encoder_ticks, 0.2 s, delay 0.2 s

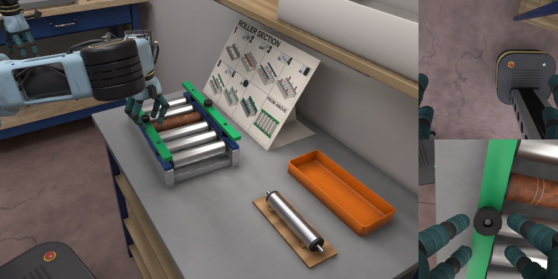R joints 114 57 -121 114 98 -75 61, 437 -234 923, 0 0 -100, 99 -14 0, 35, tips 18 -26 131, 19 26 131, -19 25 131, -19 -25 131. L joints 105 86 -93 137 -81 97 -39, 329 291 993, 0 0 -100, 0 -100 0, 112, tips 19 66 131, 19 -66 131, -19 -66 131, -19 66 131. Torso joints 673. Base. Camera -51 -958 1482, 57 57 -59, 70 -71 0
3342,2691,675,3341,3158,1193,2737,35,18,-26,131,19,26,131,-19,25,131,-19,-25,131,3240,3026,989,3602,1129,3154,1607,112,19,66,131,19,-66,131,-19,-66,131,-19,66,131,673,0,0,2048

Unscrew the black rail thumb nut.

3369,2681,646,3380,3167,1211,3513,35,18,-25,131,19,27,131,-19,25,130,-19,-25,130,3238,3026,987,3603,1125,3152,1607,112,19,66,131,19,-66,131,-19,-66,131,-19,66,131,674,0,0,2048
